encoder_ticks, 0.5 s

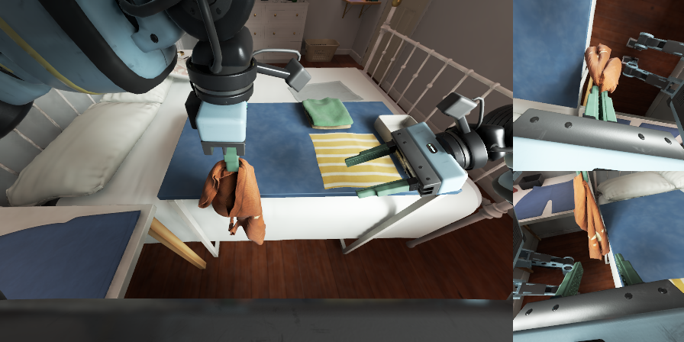R joints 64 62 -17 126 -66 74 -42, 409 -193 968, 5 82 -57, 100 0 8, 60. L joints 134 19 -76 108 -73 105 4, 404 41 1015, 0 4 -100, -100 -1 0, 3. Torso joints 337. Base. Head 0 52. Camera 213 1 1231, 62 0 -78, 0 -100 0
2778,2750,1856,3487,1299,2887,1566,60,3574,2260,1185,3281,1220,3246,2092,3,337,0,0,2048,2049,2634

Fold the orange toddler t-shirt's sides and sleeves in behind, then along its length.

2780,2749,1855,3487,1298,2888,1568,60,3574,2261,1186,3282,1221,3246,2092,4,337,1,5,2048,2048,2634
